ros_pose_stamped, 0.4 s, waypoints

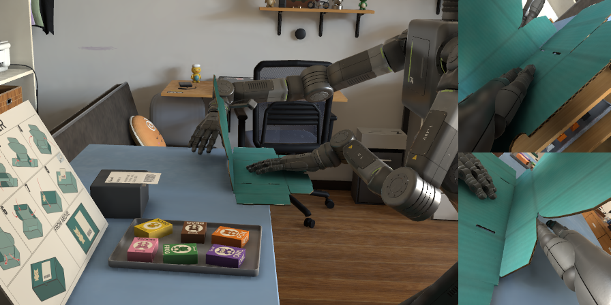R 605 -150 859, 4 22 -98, 23 95 22, 34, tips 62 99 77, 27 144 96, 4 153 102, -18 145 97, -39 121 88. L 406 -13 812, 36 -8 -93, -91 19 -37, 30, tips 56 -104 74, 27 -143 97, 5 -154 102, -17 -144 97, -40 -123 85. Base. Camera 516 1486 1341, 2 -96 -27, -100 -3 3
right_pose: {position: {x: 0.6048, y: -0.1498, z: 0.8587}, orientation: {x: 0.118, y: 0.987, z: 0.111, w: 0.009}}
right_gripper: {position: 0.0343}
right_thumb: {thumb_x: 0.0618, thumb_y: 0.0992, thumb_z: 0.0773}
right_index: {index_x: 0.0266, index_y: 0.1439, index_z: 0.0965}
right_middle: {middle_x: 0.0044, middle_y: 0.1532, middle_z: 0.1021}
right_ring: {ring_x: -0.0177, ring_y: 0.1446, ring_z: 0.0973}
right_little: {little_x: -0.0394, little_y: 0.1208, little_z: 0.0880}
left_pose: {position: {x: 0.4064, y: -0.0131, z: 0.8123}, orientation: {x: -0.621, y: 0.761, z: -0.147, w: 0.119}}
left_gripper: {position: 0.0297}
left_thumb: {thumb_x: 0.0555, thumb_y: -0.1038, thumb_z: 0.0745}
left_index: {index_x: 0.0269, index_y: -0.1434, index_z: 0.0969}
left_middle: {middle_x: 0.0051, middle_y: -0.1536, middle_z: 0.1016}
left_ring: {ring_x: -0.0169, ring_y: -0.1443, ring_z: 0.0973}
left_little: {little_x: -0.0402, little_y: -0.1229, little_z: 0.0849}
base: {forward: 0.0000, left: 0.0000, turn_left: 0.000}

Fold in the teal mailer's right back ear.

right_pose: {position: {x: 0.5870, y: -0.2401, z: 0.8398}, orientation: {x: 0.118, y: 0.983, z: 0.139, w: 0.016}}
right_gripper: {position: 0.0292}
right_thumb: {thumb_x: 0.0549, thumb_y: 0.1046, thumb_z: 0.0741}
right_index: {index_x: 0.0263, index_y: 0.1438, index_z: 0.0959}
right_middle: {middle_x: 0.0044, middle_y: 0.1535, middle_z: 0.1018}
right_ring: {ring_x: -0.0175, ring_y: 0.1445, ring_z: 0.0977}
right_little: {little_x: -0.0400, little_y: 0.1230, little_z: 0.0850}
left_pose: {position: {x: 0.4045, y: -0.0129, z: 0.8059}, orientation: {x: -0.622, y: 0.764, z: -0.133, w: 0.108}}
left_gripper: {position: 0.0152}
left_thumb: {thumb_x: 0.0557, thumb_y: -0.1032, thumb_z: 0.0753}
left_index: {index_x: 0.0268, index_y: -0.1416, index_z: 0.0989}
left_middle: {middle_x: 0.0061, middle_y: -0.1459, middle_z: 0.1094}
left_ring: {ring_x: -0.0183, ring_y: -0.1422, ring_z: 0.1008}
left_little: {little_x: -0.0401, little_y: -0.1229, little_z: 0.0849}
base: {forward: 0.0002, left: 0.0001, turn_left: 0.000}
